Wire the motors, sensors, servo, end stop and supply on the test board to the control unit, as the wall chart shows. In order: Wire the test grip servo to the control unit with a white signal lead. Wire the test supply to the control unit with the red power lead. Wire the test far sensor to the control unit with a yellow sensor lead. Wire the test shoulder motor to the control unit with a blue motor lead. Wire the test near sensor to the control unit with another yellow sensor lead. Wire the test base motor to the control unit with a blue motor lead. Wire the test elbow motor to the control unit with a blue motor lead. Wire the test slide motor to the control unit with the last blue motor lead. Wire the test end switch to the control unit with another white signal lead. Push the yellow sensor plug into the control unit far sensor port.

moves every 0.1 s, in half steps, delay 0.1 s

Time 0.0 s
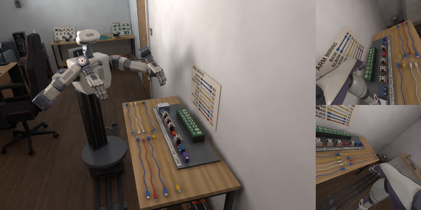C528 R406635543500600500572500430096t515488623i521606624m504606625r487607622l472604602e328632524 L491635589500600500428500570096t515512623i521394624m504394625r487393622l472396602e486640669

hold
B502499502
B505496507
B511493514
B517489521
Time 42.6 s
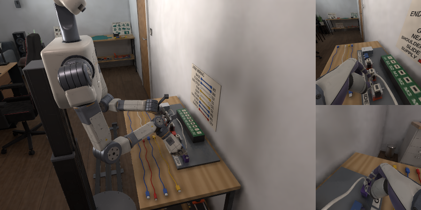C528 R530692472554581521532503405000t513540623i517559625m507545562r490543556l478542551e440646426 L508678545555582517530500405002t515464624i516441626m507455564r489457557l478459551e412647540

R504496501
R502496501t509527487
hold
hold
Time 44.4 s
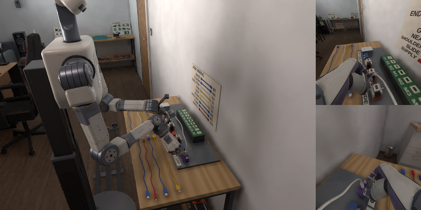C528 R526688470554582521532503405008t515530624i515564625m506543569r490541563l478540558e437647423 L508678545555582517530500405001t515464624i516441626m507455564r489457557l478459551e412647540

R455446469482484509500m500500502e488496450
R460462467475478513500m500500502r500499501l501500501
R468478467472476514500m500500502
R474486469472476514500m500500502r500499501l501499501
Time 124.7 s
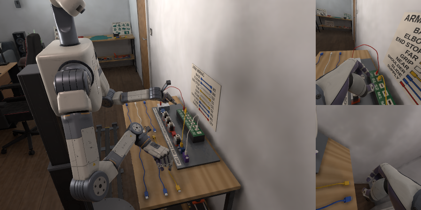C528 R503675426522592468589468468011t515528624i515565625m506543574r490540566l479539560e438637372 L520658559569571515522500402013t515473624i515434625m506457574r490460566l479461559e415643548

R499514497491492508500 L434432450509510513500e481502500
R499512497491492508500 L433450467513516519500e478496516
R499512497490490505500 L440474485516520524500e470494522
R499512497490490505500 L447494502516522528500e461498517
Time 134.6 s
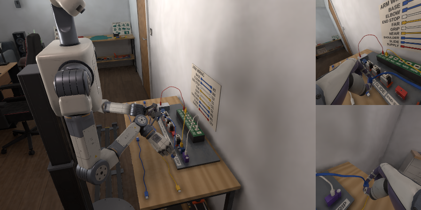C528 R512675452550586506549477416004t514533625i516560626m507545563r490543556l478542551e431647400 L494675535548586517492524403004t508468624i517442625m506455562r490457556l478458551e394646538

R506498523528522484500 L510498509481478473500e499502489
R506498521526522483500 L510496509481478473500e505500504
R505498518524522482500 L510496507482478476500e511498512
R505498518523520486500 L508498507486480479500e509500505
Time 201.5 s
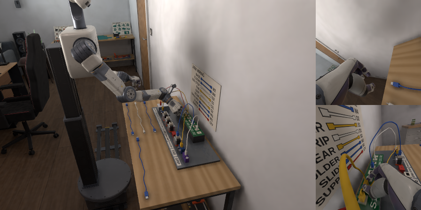C528 R544688569572569508518493402001t520538623i516563626m507545563r490544556l478542551e448633537 L452671651513594532443534425012t515473625i515434626m506457574r490460566l478461560e370637673

R500522500499500504500
hold
R502518501
R502506501
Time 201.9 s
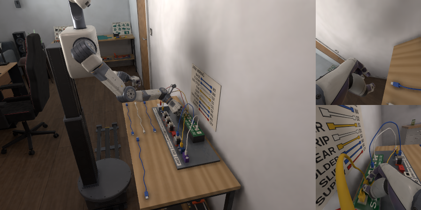C528 R544688569572569508518492402001t520538623i516563626m507545563r490544556l478542551e448633538 L452671651513594532443534425012t515473625i515434626m506457574r490460566l478461560e370637673

R504496501
R504494501
hold
hold
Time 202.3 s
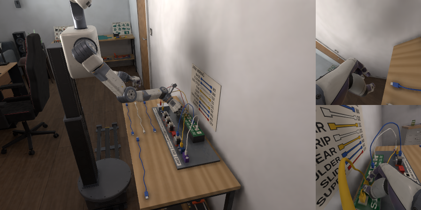C528 R544687569571570508518492402001t518538623i516563626m507545563r490544556l478542551e448633537 L453671651512594532443533425012t515473625i515434626m506457574r490460566l478461560e370638673

R500498500t500521491i504473489
Rt499513496i503481494m500501499
R500500500t499514495
R499502502t500518493i502477491
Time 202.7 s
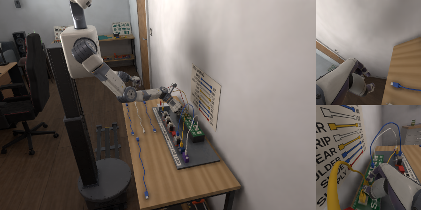C528 R544687570571570508518493402003t517536624i517562626m507545562r490544556l478542551e448633537 L453671651513594532443533425012t515473625i515434626m506457574r490460566l478461560e370638673

R499508502t501522492i503475490m500500501
R499512502t500520493i503476491
R497516501t500521492i503475490
R498518499t500524490i503472488
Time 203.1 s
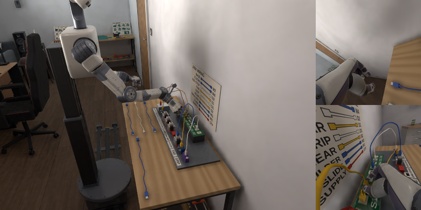C528 R544687570572569508518492402002t518537624i515562626m507546563r490544556l478542551e448633538 L452671651513594532443533425012t515473625i515434626m506457574r490460566l478461560e370637673

R497522501t501527488i506469486
R499522502t501529486i506466484
R499522502
hold
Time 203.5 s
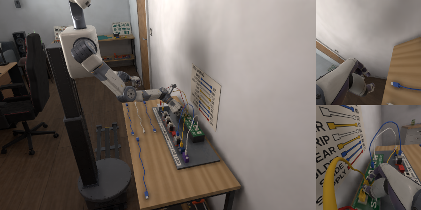C528 R544688570572569508518492402001t519538624i515562626m507546563r490544556l478542551e448633538 L452671651513594532443534425012t515473625i515434626m506457574r490460566l478461560e370637673

hold
hold
R500506500
R502496501
R504494501
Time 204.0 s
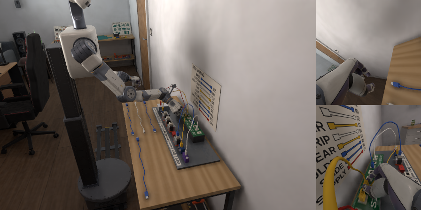C528 R544688570572569508518492402001t519538624i515562626m507546563r490544556l478542551e448633538 L452671651513594532443534425012t515473625i515434626m506457574r490460566l478461560e370637673

R501496503
hold
hold
hold
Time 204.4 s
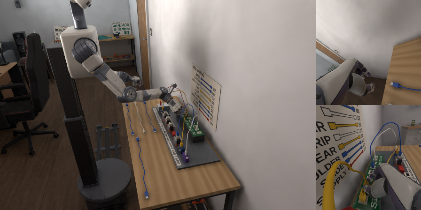C528 R544687570571570508518492402002t517537624i515562626m507546563r490544556l478542551e448633538 L453671651512594532443533425012t515473625i515434626m506457574r490460566l478461560e370638673

Rt501526488i506469486m500499501r500499501l500500501 Lt500499500
Rt499513495i503482493m500499504l500500503
Rt499496499i501498498m499499508r501496506l501498506
Rt498491500i500503499m499499509r500498509l501498507
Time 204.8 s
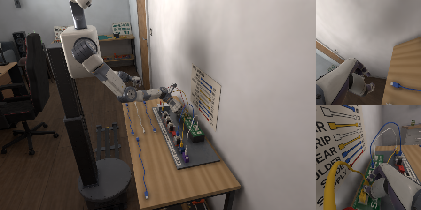C528 R544687570571570508518492402002t517537624i515563626m507544564r490543557l478542552e448633538 L453671651513594532443533425012t515472625i515434626m506457574r490460566l478461560e370637673

Rt499491501i500504500r500499507l500499503
Rt498490501r500500504l500500502
Rt498490501m500500502l500500501
Rt498490502r500500501
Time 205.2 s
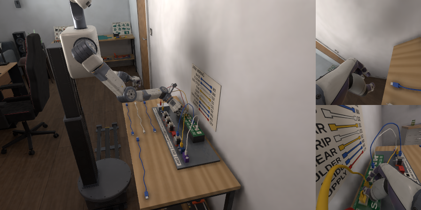C528 R544686570571570508518492402007t516533623i515566626m506543573r490540565l478540558e448633537 L453671651513594532443533425011t516472625i515434626m506457574r490460566l478461560e370637673

R493502502t498490502i500499500
R483498501t498489502l501499501 L499502502
R474490502502498501500 L497502501501502503500
R468478503506498502500t497491501 L494502500503504505500
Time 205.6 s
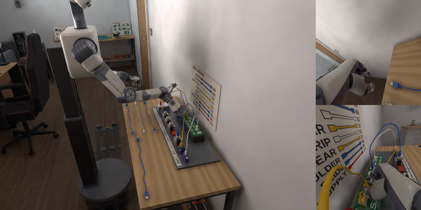C528 R543686569571570508518492402011t516529624i515566626m506543574r490540566l478540559e447634536 L453671651513594532443533425011t516472625i515434626m506457574r490460566l478461560e370637673

R458458506508496502500 L492504500505504506500
R443436509509494505500e466524454 L490504499505506506500e490502497
R431418520508494502500e466522460 L486506498506508508500e483502493
R422410528506496502500t500496500e469516478 L484506497505508510500e482502490
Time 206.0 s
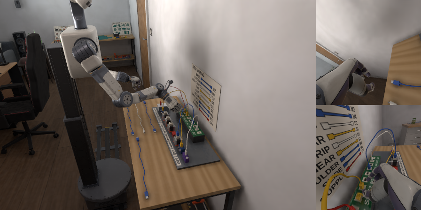C528 R536679570570571513521497402015t514525625i515566626m506543574r490540566l479539560e441638529 L451672651510593534439533428011t516472625i515434626m506457574r490460566l478461560e369637673

R421410532t501503500 L482506497505508510500e485500493
R427414534t502506500 L486508498507508511500
R431418535 L488508498508510509500
R431416533t501503499 L488508498507510511500
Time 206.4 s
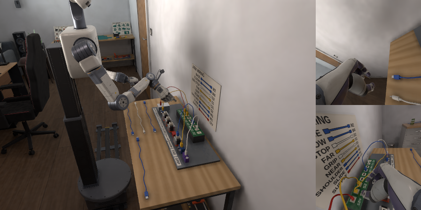C528 R521660576569571516523500403015t514524625i515566626m506543574r490540566l479539560e436641527 L448673650506592538433532433011t516472625i515434626m506457574r490460566l478461560e367637672

R423416531497498503500e493502521 L484508497507508511500
R418420523492494506500e494502519 L482508497507508511500
R422436507484488510500e474508517 L484508497507508511500
R435462488477482514500e453516509 L484508497507510511500e490498499
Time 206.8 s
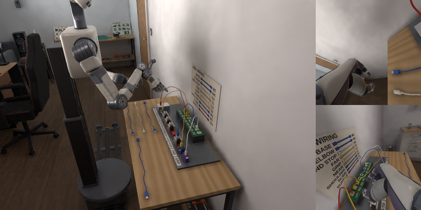C528 R506644582567572516524498403012t515527624i515566626m506543574r490540566l479539560e434642531 L445675650502591542427530439011t516472625i515434626m506457574r490460566l478461560e366637673

R446486473474478517500e447518494 L486508498507510511500e483500493
R452498464472478516500e456516480 L484508497507508511500e482502490
R457506464472478516500e462512474 L485506495505508510500e485500493
R461510465471478518500e467510471 L485508495507508511500
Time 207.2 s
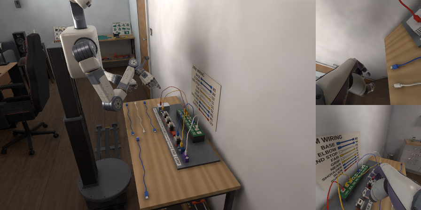C528 R494639578558581512538486409012t515527624i515566626m506543574r490540566l479539560e425645531 L442676650498588547421527445011t516472625i515434626m506457574r490460566l478461560e363637672

R464514466471476518500e471508466 L484508497507510511500
R466520468471476518500e476506461 L485508500507510511500
R466526468472478516500e472506462 L485508500507508511500
R466532468472478516500e460506467 L484508497507508511500
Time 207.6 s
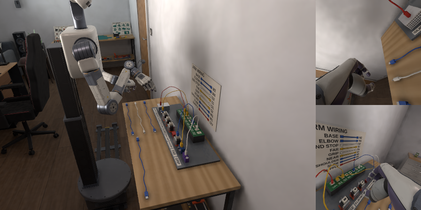C528 R487642571546589504555475420012t515527624i515566626m506543574r490540566l479539560e419646524 L438678649495586551416524451011t516472625i515434626m506457574r490460566l478461560e362636672

R468536469472478516500e453506471 L484508497507508511500
R469538472471478518500e448504471 L484508497507510511500
R468538473472478516500e458502468 L484508497507510511500
R468538473472476516500e471500460 L484510497507508511500
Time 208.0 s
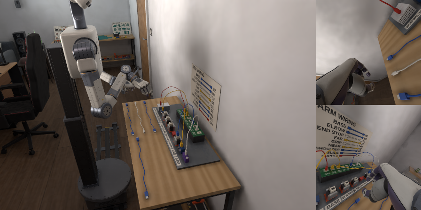C528 R480649564536593492569468435012t515527624i515566626m506543574r490540566l479539560e410647517 L435679649492583555412520457011t516472625i515434626m506457574r490460566l478461560e361636673

R469538472472476516500e483496453 L484510497507508511500
R469538472471478518500e480494456 L486508498505508510500e489498496
R469538472471478518500e467494465 L486506498505510510500e481500492
R467540471471478518500e454496471 L484508497507510511500e480502490
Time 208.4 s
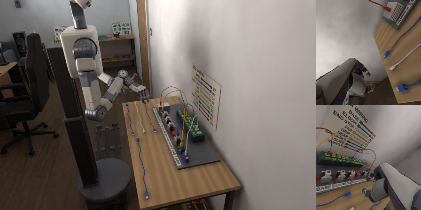C528 R473657558527594478582466454012t515527624i515566626m506543574r490540566l479539560e405647509 L432681649489579560408515464011t516472625i515434626m506457574r490460566l478461560e360635673

R467540473472478516500e449494474 L482510497507508511500e486502491
R467540473472478516500e449492476 L484510497507508511500
R469540472472476516500e449490476 L485512495507508511500
R469540472472476516500e458488472 L485516495507510511500
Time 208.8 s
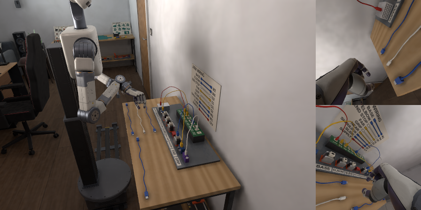C528 R466665552521591464591469474012t515527624i515566626m506543574r490540566l479539560e396646503 L429682648487576564405510470011t516472625i515434626m506457574r490460566l478461560e357635672

R467540471473478519500 L486522491505508510500
R467540471473478519500 L488528490506508508500
R467540473474478517500 L493532489505506506500
R467540473472476516500 L497532491
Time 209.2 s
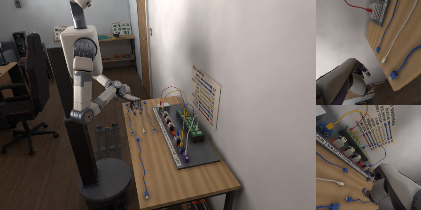C528 R460672546517585450597478495012t515527624i515566626m506543574r490540566l479539560e390643497 L426686647486572568403504476011t516472625i515434626m506457574r490460566l478461560e357636671

R467544473471476518500 L499530489
R467548473471478518500 L501526490
R468558482476482516500 L502520492500500500500
R476570497484486512500 L501516496
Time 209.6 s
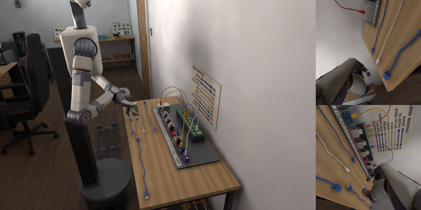C528 R453681540516575436599490514012t515527624i515566626m506543574r490540566l479539560e389641490 L426692645486571569403503477011t516472625i515434626m506457574r490460566l478461560e357637669

R483570507489490507500e505506510 L501512496
R492554512 L501510498
R497532510
hold
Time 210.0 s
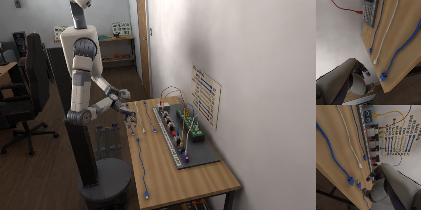C528 R450693540517570431598497522012t515527624i515566626m506543574r490540566l479539560e389641491 L426695644486571569403503477011t516472625i515434626m506457574r490460566l478461560e358638667

hold
L500500500
hold
R500502500i500499499 L500502500
R499514504500498500500t500501500 L502514494500502500500
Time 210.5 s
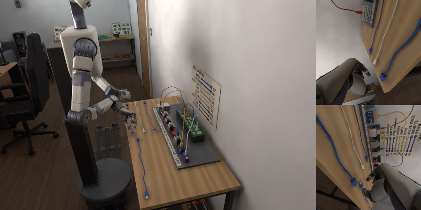C528 R449695540517570431598497521012t515527624i515566626m506543574r490540566l479539560e389642492 L426695644486571569403503477011t516472625i515434626m506457574r490460566l478461560e358638667

R498528508500496500500 L502526488
R498536508500496500500i499500500 L502534488500502500500
R499538504500496500500 L501536490
R499536502 L501536496
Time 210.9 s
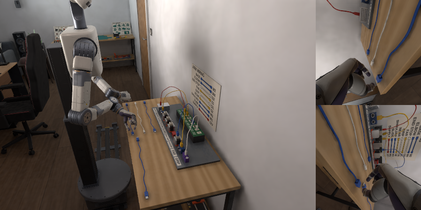C528 R449699541519570431597497523011t515528624i515565625m506543574r490540566l479539560e389642493 L426699642487571570402503478011t516472625i515434626m506457574r490460566l478461560e358639665

R499532502 L501532498500502500500
R499524502 L500524500
R500516500 L500516500
L500508500
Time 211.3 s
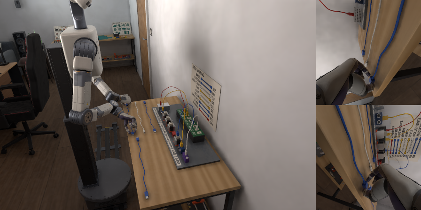C528 R449706542519570432597497524011t515528624i515565625m506543574r490540566l479539560e390643495 L426705642488571570402503479011t516472625i515434626m506457574r490460566l478461560e359640663

L500504500
Lt501501500
Rt502500501 Lt502501500
hold
Rt502504500i501496500 Lt502496500i500505500
Rt502506500
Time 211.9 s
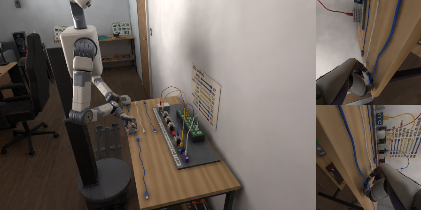C528 R449706542519570432597497524011t513528624i515565625m506543574r490540566l479539560e390643495 L426706642488571570402503479011t513471624i515434625m506457574r490460566l478461560e359640662

Li500506500
Rt501505500i500496500 Lt502495500i501506500
Rt501506500i500496500 Li501507500
R501504498t502502499i500499499 Lt502496499i501506498
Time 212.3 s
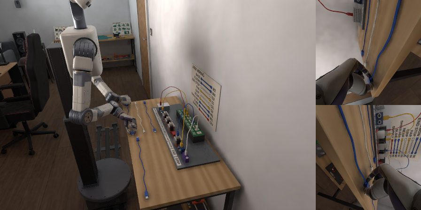C528 R449706542519570432597497524006t513532625i516563625m506543574r490540566l479539560e390643495 L426706642488571570402504479006t513469624i515439626m506457574r490460566l478461560e359640663

Rt503511497i502491497m500500498r500500499l500500499 Lt502487496i502514495m500500498r500500498l501500498
Rt504519493i503482494m500500497r500500497l500500497 Lt503478492i504522490m500500497r500500497
Rt504524491i504477491m500500497 Lt504476490i505524489m500500497l501500497
R498502499t504523491m500500497r500500497l501501497 Lt504475491i505525489m500500497r500500497
